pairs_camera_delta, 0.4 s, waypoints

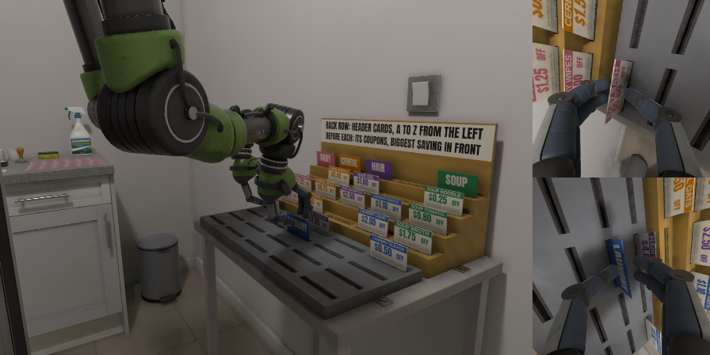R 66 96 837, 40 74 55, 77 -59 24, 20, tips 0 -12 146, 12 24 147, -12 25 147. L 5 65 1051, 54 78 30, -67 62 -40, 20, tips 0 12 145, 12 -24 146, -12 -25 147. Base. Camera 305, -1 -98 -20

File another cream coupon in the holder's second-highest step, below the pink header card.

R: position x=-2 y=+13 z=+1 rotation rx=+0.2 ry=-0.2 rz=+0.1 grip=+1 thumb thumb_x=+0 thumb_y=+0 thumb_z=+0 index index_x=+0 index_y=+1 index_z=+0 middle middle_x=+0 middle_y=+1 middle_z=+0 | L: position x=-1 y=+1 z=-1 rotation rx=+0.0 ry=+0.0 rz=+0.0 grip=+1 thumb thumb_x=+0 thumb_y=+0 thumb_z=+0 index index_x=+0 index_y=+0 index_z=+0 middle middle_x=+0 middle_y=+0 middle_z=+0 | base forward=+0 left=+0 turn_left=+0.0
